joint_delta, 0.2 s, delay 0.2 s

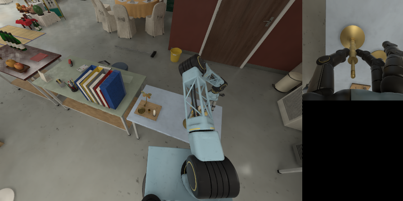R joints -6 77 -49 86 69 51 119, 729 -308 164, -1 -1 -100, -99 11 1, 13, tips 0 -19 175, 30 94 176, 0 17 177, -30 94 176. Torso joints 730. Base. Camera 14 209 1132, 59 4 -81, 7 -100 0

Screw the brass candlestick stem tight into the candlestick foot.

R515483526502477479439503t500498500i500500500m500502500r500501500
